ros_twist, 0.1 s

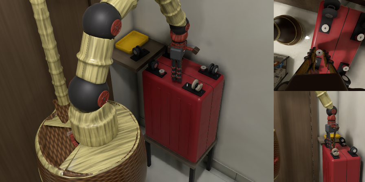R 526 299 46, 0 0 -100, 74 67 0, 24. Camera -135 -844 1206, 26 67 -69, 91 -41 -5

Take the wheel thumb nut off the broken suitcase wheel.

twist: {linear: {x: -0.022, y: 0.042, z: -0.029}, angular: {x: -0.02, y: -0.01, z: -0.75}}
gripper: {position: 0.000}
